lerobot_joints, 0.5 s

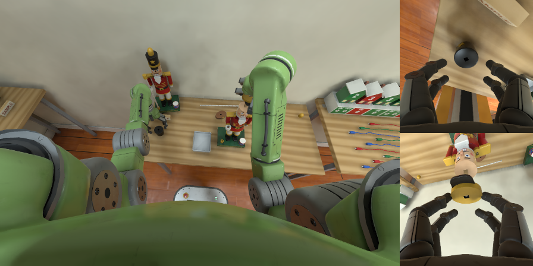R joints -13 -38 92 83 34 -133 -23, 500 -163 436, 55 -12 -82, 22 98 0, 53, tips 18 -34 147, 18 35 147, -18 25 146, -18 -26 146. L joints 15 8 48 24 41 -115 139, 488 295 84, -22 -11 -97, 45 -89 0, 73, tips 18 44 147, 18 -45 147, -18 -44 147, -18 44 146. Torso joints 780. Base. Camera 94 6 885, 43 3 -90, 8 -100 0
{"right_j1.pos": -13.1, "right_j2.pos": -38.2, "right_j3.pos": 92.1, "right_j4.pos": 83.3, "right_j5.pos": 34.0, "right_j6.pos": -132.6, "right_j7.pos": -23.3, "right_grip.pos": 42, "right_thumb_x.pos": 18.2, "right_thumb_y.pos": -33.6, "right_thumb_z.pos": 146.8, "right_index_x.pos": 18.4, "right_index_y.pos": 35.4, "right_index_z.pos": 146.8, "right_middle_x.pos": -18.4, "right_middle_y.pos": 25.4, "right_middle_z.pos": 145.6, "right_ring_x.pos": -18.4, "right_ring_y.pos": -25.7, "right_ring_z.pos": 145.6, "left_j1.pos": 15.2, "left_j2.pos": 7.7, "left_j3.pos": 48.5, "left_j4.pos": 24.1, "left_j5.pos": 41.1, "left_j6.pos": -115.2, "left_j7.pos": 139.5, "left_grip.pos": 58, "left_thumb_x.pos": 18.3, "left_thumb_y.pos": 44.1, "left_thumb_z.pos": 146.9, "left_index_x.pos": 18.4, "left_index_y.pos": -44.7, "left_index_z.pos": 146.9, "left_middle_x.pos": -18.4, "left_middle_y.pos": -44.2, "left_middle_z.pos": 146.8, "left_ring_x.pos": -18.4, "left_ring_y.pos": 44.1, "left_ring_z.pos": 146.4, "t1.pos": 780.0, "forward.pos": 0.0, "left.pos": 0.0, "turn_left.pos": 0.0}

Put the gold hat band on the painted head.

{"right_j1.pos": -13.1, "right_j2.pos": -38.9, "right_j3.pos": 88.9, "right_j4.pos": 85.3, "right_j5.pos": 31.9, "right_j6.pos": -129.3, "right_j7.pos": -25.1, "right_grip.pos": 30, "right_thumb_x.pos": 18.2, "right_thumb_y.pos": -27.9, "right_thumb_z.pos": 145.8, "right_index_x.pos": 18.4, "right_index_y.pos": 26.6, "right_index_z.pos": 145.3, "right_middle_x.pos": -18.4, "right_middle_y.pos": 25.6, "right_middle_z.pos": 145.3, "right_ring_x.pos": -18.4, "right_ring_y.pos": -25.9, "right_ring_z.pos": 145.4, "left_j1.pos": 15.2, "left_j2.pos": 7.7, "left_j3.pos": 48.5, "left_j4.pos": 24.1, "left_j5.pos": 41.1, "left_j6.pos": -115.2, "left_j7.pos": 139.5, "left_grip.pos": 58, "left_thumb_x.pos": 18.3, "left_thumb_y.pos": 44.3, "left_thumb_z.pos": 146.9, "left_index_x.pos": 18.4, "left_index_y.pos": -44.5, "left_index_z.pos": 146.9, "left_middle_x.pos": -18.4, "left_middle_y.pos": -44.3, "left_middle_z.pos": 146.8, "left_ring_x.pos": -18.4, "left_ring_y.pos": 43.9, "left_ring_z.pos": 146.4, "t1.pos": 780.0, "forward.pos": 0.0, "left.pos": 0.0, "turn_left.pos": 0.0}
